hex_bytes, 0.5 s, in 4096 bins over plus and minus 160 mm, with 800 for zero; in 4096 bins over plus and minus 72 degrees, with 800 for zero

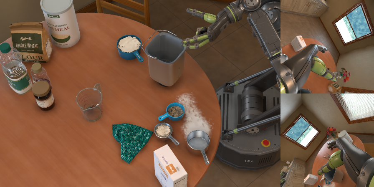R 114 1155 1641, -26 19 -95, -96 6 28, 96, tips 15 -12 123, 21 106 124, 4 106 125, -13 107 122, -28 104 102. L 95 1141 1102, -97 11 23, 18 -34 92, 96, tips 15 12 123, 24 -105 124, 6 -106 125, -10 -40 66, -21 -39 61. Camera 1734, -5 81 59, 100 6 0

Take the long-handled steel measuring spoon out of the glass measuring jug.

80080080080080080000080080080080080080080080080080080080080080080071F6859A57F87EC6DA000800800800800800800800800800800800800800800800
